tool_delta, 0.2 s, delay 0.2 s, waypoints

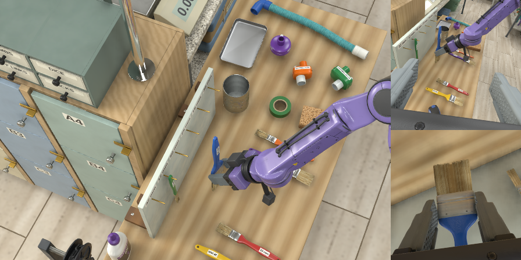R -14 1569 633, -60 75 28, -57 -16 -81, 49. L -62 1245 215, 22 36 91, 97 -4 -22, 94. Camera 1682, -5 90 43, 100 5 0

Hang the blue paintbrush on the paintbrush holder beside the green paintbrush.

R504536534500500472490 L500500500
